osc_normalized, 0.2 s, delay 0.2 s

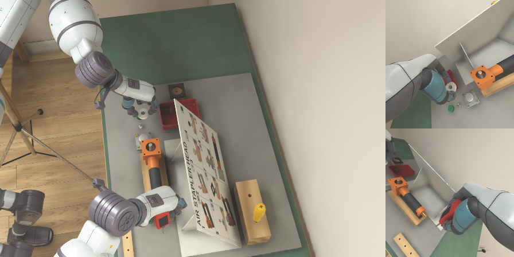R 731 -126 271, 0 1 -100, 84 54 1, 35, tips 22 29 153, 29 84 155, 6 84 154. L 641 246 188, 1 0 -100, -97 -22 -1, 16, tips 21 -34 153, 23 -84 154, 9 -56 78. Base. Camera 816 -545 1465, -1 50 -87, 100 4 2

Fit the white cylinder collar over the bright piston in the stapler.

[0.000, 0.000, 0.000, 0.000, 0.000, 0.000, 0.66, 0.000, 0.000, 0.000, 0.000, 0.000, 0.000, 0.000, 0.000, 0.000, 0.067, -0.216, -0.003, 0.000, 0.000, 0.000, 0.98, 0.000, 0.000, 0.000, 0.000, 0.000, 0.000, 0.000, 0.000, 0.000, 0.000, 0.000, 0.000]
